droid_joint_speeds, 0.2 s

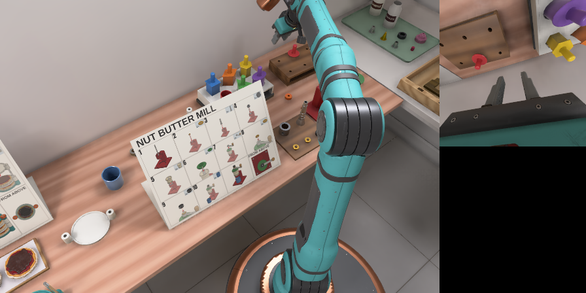R joints 46 6 93 15 59 -36, 617 -498 180, 42 -11 -90, 26 96 0, 35. Base. Camera -11 463 1006, 42 -43 -80, -72 -70 0

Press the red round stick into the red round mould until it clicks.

[0.21, 0.17, -0.05, -0.06, -0.12, 0.06, 0.68, 0.000, 0.000, 0.00]
